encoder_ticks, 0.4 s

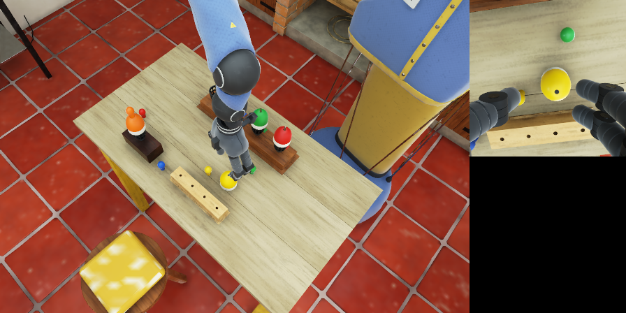R joints 108 25 -117 109 -67 9 83, 706 -67 121, -1 0 -100, 1 100 0, 58, tips 0 -41 177, 15 40 178, -15 39 178. Torso joints 734. Base. Camera 981 293 992, -30 -36 -88, -80 60 2
3274,2330,716,3293,1288,2149,2994,58,0,-41,177,15,40,178,-15,39,178,734,0,0,2048

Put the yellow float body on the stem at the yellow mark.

3248,2311,708,3265,1302,2128,3031,58,0,-41,177,15,40,178,-15,39,178,735,0,0,2048
